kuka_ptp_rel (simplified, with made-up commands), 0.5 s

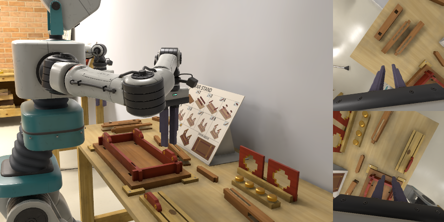R joints 81 67 -71 126 -87 101 -50, 359 -278 166, 0 0 -100, -95 -32 0, 25. L joints 103 95 -96 125 -87 97 -100, 311 419 157, 0 0 -100, 76 -64 0, 25. Torso joints 339. Base. Camera -62 -1183 494, 40 89 -22, 91 -41 1

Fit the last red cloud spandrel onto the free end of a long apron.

R: PTP_REL {A1 -0.03, A2 0.18, A3 0.05, A4 0.22, A5 0.04, A6 0.01, A7 0.03}
L: PTP_REL {A1 -0.02, A2 0.07, A3 -0.02, A4 -0.03, A5 -0.01, A6 -0.04, A7 -0.11}
SET_base({forward 0.0, left 0.0, turn_left -13.59})
